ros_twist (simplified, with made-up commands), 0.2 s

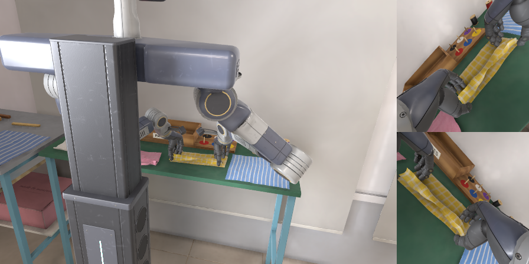R 461 -187 26, 0 0 -100, 97 25 0, 40, tips 15 19 124, 21 74 126, 4 75 125, -13 75 122, -28 77 109. L 452 2 26, 0 0 -100, -96 27 0, 40, tips 15 -19 125, 21 -74 125, 4 -75 126, -13 -75 122, -27 -77 109. Base. Camera -635 -315 631, 90 18 -40, 21 -98 4

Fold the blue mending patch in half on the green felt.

right_twist: {linear: {x: -0.033, y: -0.003, z: 0.026}, angular: {x: 0.00, y: 0.00, z: 0.00}}
right_gripper: {position: 0.040}
right_thumb: {thumb_x: 0.000, thumb_y: 0.000, thumb_z: 0.000}
right_index: {index_x: 0.000, index_y: 0.000, index_z: 0.000}
right_middle: {middle_x: 0.000, middle_y: 0.000, middle_z: 0.000}
right_ring: {ring_x: 0.000, ring_y: 0.000, ring_z: 0.000}
right_little: {little_x: 0.000, little_y: 0.000, little_z: 0.000}
left_twist: {linear: {x: -0.033, y: 0.001, z: 0.027}, angular: {x: 0.00, y: 0.00, z: 0.00}}
left_gripper: {position: 0.040}
left_thumb: {thumb_x: 0.000, thumb_y: 0.000, thumb_z: 0.000}
left_index: {index_x: 0.000, index_y: 0.000, index_z: 0.000}
left_middle: {middle_x: 0.000, middle_y: 0.000, middle_z: 0.000}
left_ring: {ring_x: 0.000, ring_y: 0.000, ring_z: 0.000}
left_little: {little_x: 0.000, little_y: 0.000, little_z: 0.000}
cmd_vel: {linear: {x: 0.000, y: 0.000}, angular: {z: 0.00}}
